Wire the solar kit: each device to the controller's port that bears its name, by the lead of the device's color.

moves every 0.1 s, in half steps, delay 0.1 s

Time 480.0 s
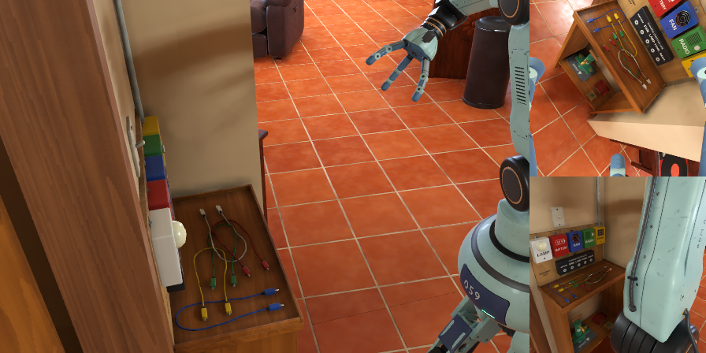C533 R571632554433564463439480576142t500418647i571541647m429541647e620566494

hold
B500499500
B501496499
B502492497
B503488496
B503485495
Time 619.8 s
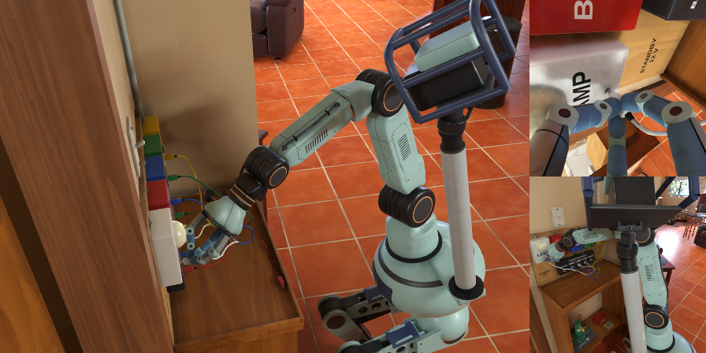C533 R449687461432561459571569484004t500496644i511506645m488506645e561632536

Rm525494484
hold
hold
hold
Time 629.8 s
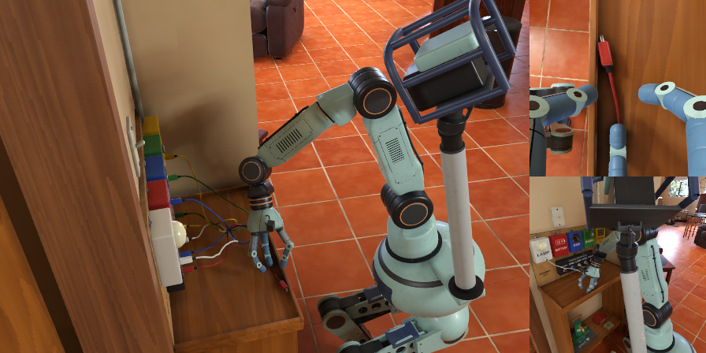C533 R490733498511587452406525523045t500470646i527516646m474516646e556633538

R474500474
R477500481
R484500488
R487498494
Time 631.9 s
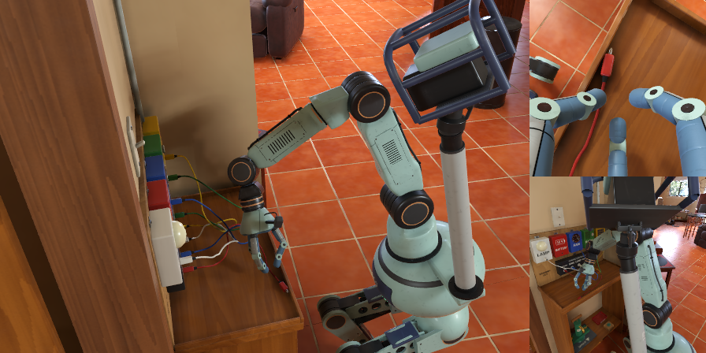C533 R488728494520586454405506469025t500479646i518510646m482511646e552635537

R503504502478408528500t500509496i488493494m511493494
R502504501477416525500t500511495i487492493m513492493
R503504502479426522500t500496502i504503503m496503503
R508508506488454511500t500498502i502502502m498502502
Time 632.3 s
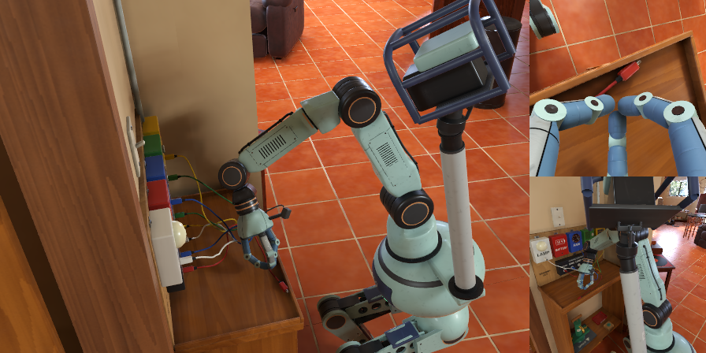C533 R489729494532585458445480419001t500490642i506503641m493503641e546638536

R511512508494482501500t500494503i505504504m495504504
R510514507t500502499i496498499m504498499
R505516503t500499501i502501501m498501501
R500516500t500504499i495497498m505497498
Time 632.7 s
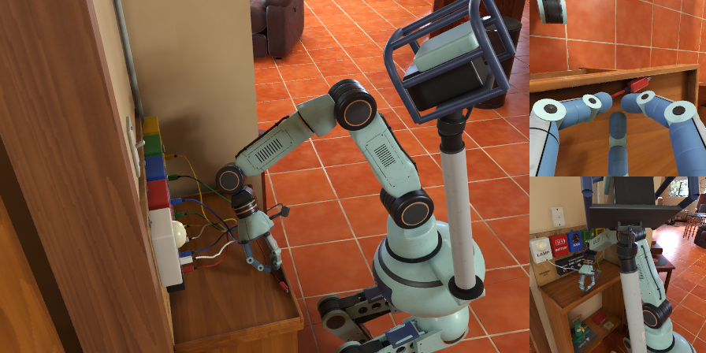C533 R491731496536584460465472411010t500485645i510506644m489506644e544639536

R498516499t500497502i506503503m495503503
R500514500
R500510500
R500508500
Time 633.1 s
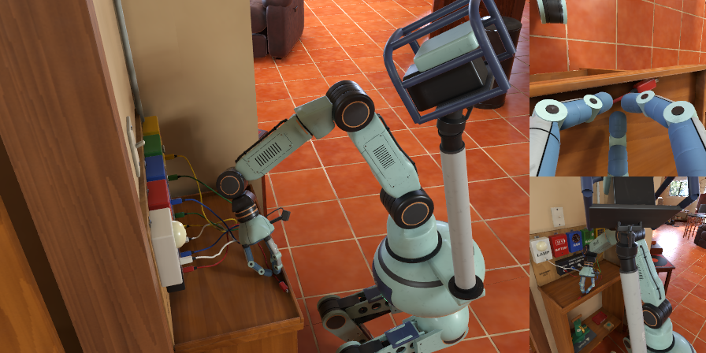C533 R491734496536584460465472411010t500485645i511506645m489506645e543640535

R500508500
hold
hold
hold
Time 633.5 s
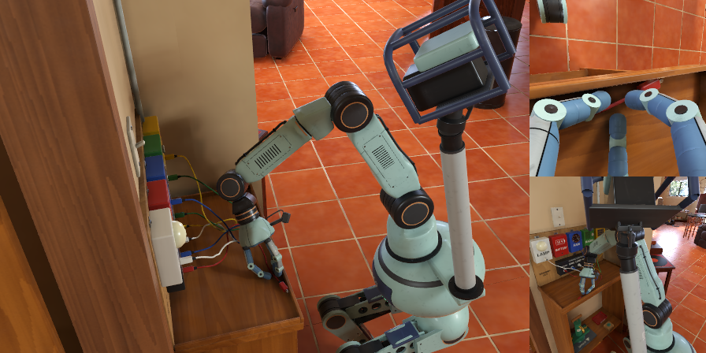C533 R491736496536584460465472411017t500483646i515508647m486508647e542640535

R500500500501500498500t500504500i496497500m504497500
R498502499
R497504498500504500500t500505500i495497500m505497500
R496502499500508500500t500504500i495498500m505497500
R497502498500510500500t500504501i495498500m505497500
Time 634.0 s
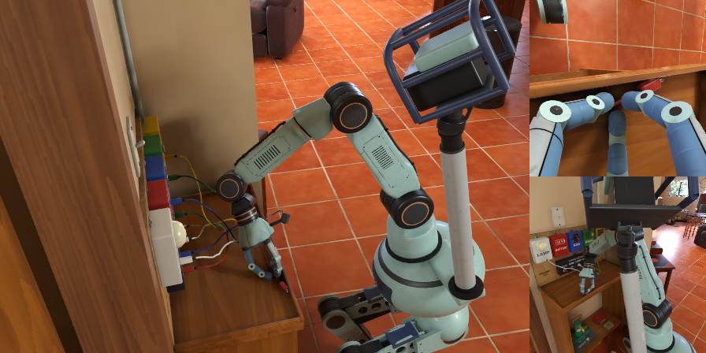C533 R491737495537584460464473411009t500488646i511506647m489506647e542640535

R498504496500508500500t500504501i495497500m505497500
R497502498500506500500t500505500i495497499m505497499
R497502498500508500500t500505500i494497499m506497499
R495502497500514500500t500506499i493496499m507496499
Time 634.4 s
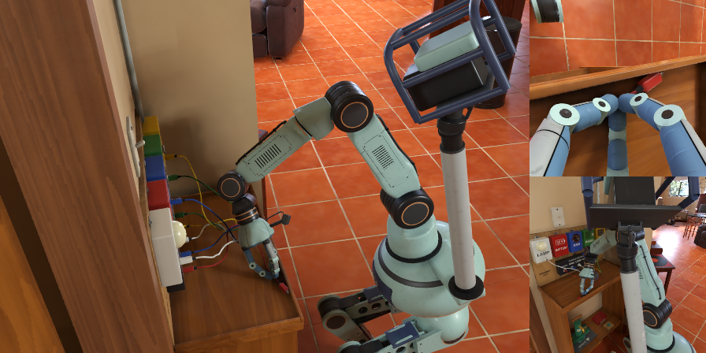C533 R490737495534584458458473413000t500492647i507504648m493504648e542640535

R495502494500520500500t500507499
R491504491500528500500t500507497i491494495m509495495
R487504491500534500500t500513494i484491490m515491491
R485504487502536501500t500516491i479488486m519488486
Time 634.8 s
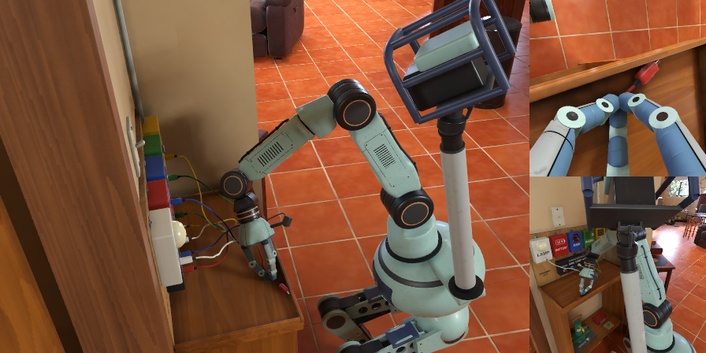C533 R489736494529584454448473419000t500494649i507504650m495504649e544639536

R484504484502538501500
R487504484499538502500m519488487
R489504485499538502500
R494504488500534500500
